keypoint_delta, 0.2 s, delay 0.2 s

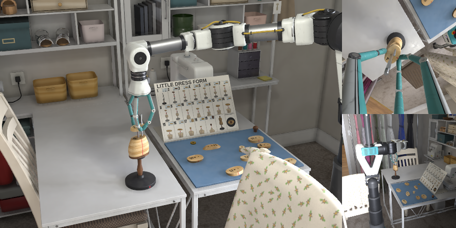R -126 678 1463, 0 100 0, 66 0 -75, 25, tips 0 -47 199, 4 2 200, -4 2 200. Base. Camera 1698, -1 39 92, 100 1 0

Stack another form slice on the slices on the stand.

R501537501495500502501500496t500508499i487493494m512493494 B500500500
